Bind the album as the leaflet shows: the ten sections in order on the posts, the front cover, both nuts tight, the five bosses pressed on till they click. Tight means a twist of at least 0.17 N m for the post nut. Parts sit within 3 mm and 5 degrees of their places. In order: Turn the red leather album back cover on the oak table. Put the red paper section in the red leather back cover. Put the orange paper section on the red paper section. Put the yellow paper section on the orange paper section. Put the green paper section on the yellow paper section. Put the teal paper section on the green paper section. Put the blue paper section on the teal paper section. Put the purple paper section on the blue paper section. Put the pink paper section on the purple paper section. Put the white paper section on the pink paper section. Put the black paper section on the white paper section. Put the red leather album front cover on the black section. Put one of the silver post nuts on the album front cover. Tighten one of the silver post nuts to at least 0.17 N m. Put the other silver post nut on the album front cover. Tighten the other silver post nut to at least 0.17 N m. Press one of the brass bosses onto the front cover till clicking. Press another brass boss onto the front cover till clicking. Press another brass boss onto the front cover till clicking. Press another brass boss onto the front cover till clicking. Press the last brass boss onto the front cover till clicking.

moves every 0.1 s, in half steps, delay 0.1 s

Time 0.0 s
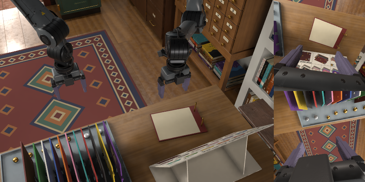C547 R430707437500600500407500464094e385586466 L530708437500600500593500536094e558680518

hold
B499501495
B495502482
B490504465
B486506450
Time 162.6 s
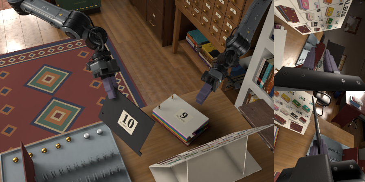C547 R477686412529564429444451433009e387637496 L552709425440538430483408465027e635651531

R571506512487470532500 L443442438536490489500
R556504509489476526500 L443440438536490489500
R538502506493482519500 L445442443534492491500
R517502505 L456456458527494493500
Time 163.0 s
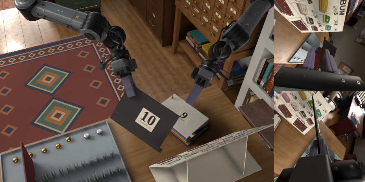C547 R493688415529564429476433430009e398638487 L538694410450562440481424438027e622648505

L469472470520496495500
R502498501498500499500 L479498479511498497500
L481518480
L477538473
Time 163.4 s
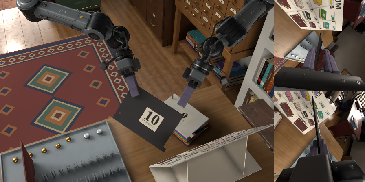C547 R495688415529564429480432430009e399638487 L532690403453571447480433428027e613646496

L469546464
R498500499 L473540470
Re499492498 L483528481
L493514490
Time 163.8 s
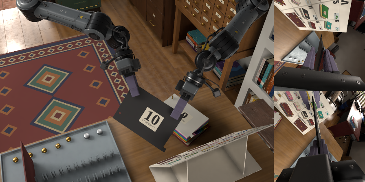C547 R495688415529564429480432430009e398638487 L526699397453571447480433428027e605648492

R500498500
L500500500
hold
L500500500500500500473
hold
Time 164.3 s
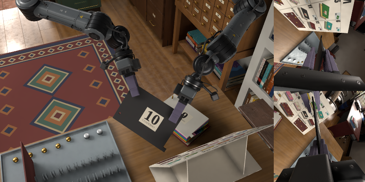C547 R495688415529564429480432430009e398637486 L526700396453571447480433428027e605649492

hold
hold
hold
hold
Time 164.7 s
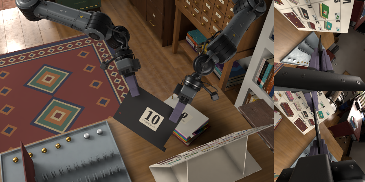C547 R495688416529565430480432429009e398637486 L526700396453571447480433428009e605649492

hold
hold
R501498498500500500521
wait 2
R500500500
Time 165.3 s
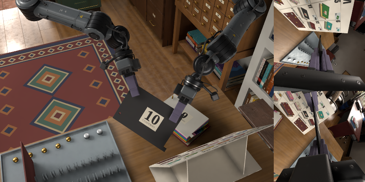C547 R495688415530565430480432429017e399637486 L526700396453571447480433428009e605649492

hold
hold
R496494507
R492482521
